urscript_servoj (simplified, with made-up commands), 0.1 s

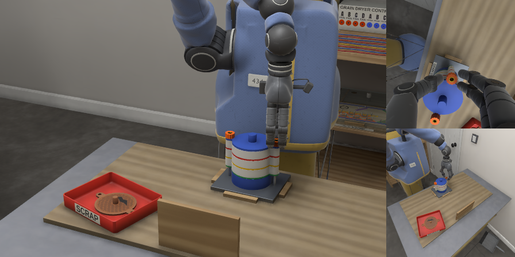R joints 151 11 -128 121 -39 40 -164, 570 36 171, 0 0 -100, 100 3 0, 31, tips 0 -27 177, 15 26 178, -15 26 178. Torso joints 449. Base. Camera 2094 104 874, -90 -17 -41, -18 98 -1
servoj([2.6425, 0.1919, -2.2399, 2.1111, -0.6869, 0.7056, -2.8642])
rq_move(203)
set_thumb([0.000, -0.027, 0.177])
set_index([0.015, 0.026, 0.178])
set_middle([-0.015, 0.026, 0.178])
set_torso([0.449])
set_base([0.000, 0.000, 0.0000])

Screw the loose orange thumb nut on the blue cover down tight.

servoj([2.6420, 0.1920, -2.2400, 2.1109, -0.6872, 0.7054, -2.8619])
rq_move(207)
set_thumb([0.000, -0.025, 0.177])
set_index([0.015, 0.024, 0.178])
set_middle([-0.015, 0.024, 0.178])
set_base([0.000, 0.000, -0.0001])
